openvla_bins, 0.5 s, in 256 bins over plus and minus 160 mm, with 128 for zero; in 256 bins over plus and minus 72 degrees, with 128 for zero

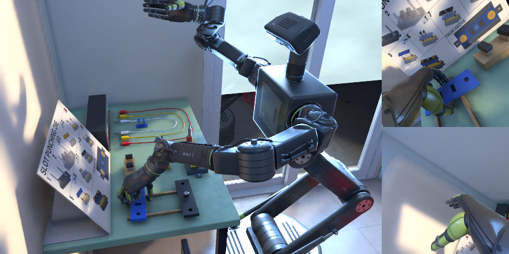R -116 -420 1162, -72 20 -66, -68 -40 62, 96, tips 15 -12 123, 21 106 124, 4 106 125, -13 107 122, -28 104 102. L -176 239 1118, 0 85 53, 99 -8 13, 57, tips 15 -9 124, 24 -83 126, 6 -81 125, -10 -40 66, -21 -40 59. Camera 815, 0 -85 -52

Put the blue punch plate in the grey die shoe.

128 128 128 128 128 128 255 128 128 128 128 128 128 128 128 128 128 128 128 128 128 128 128 129 129 128 128 128 113 128 121 128 128 133 128 128 131 128 128 128 128 128 128 128
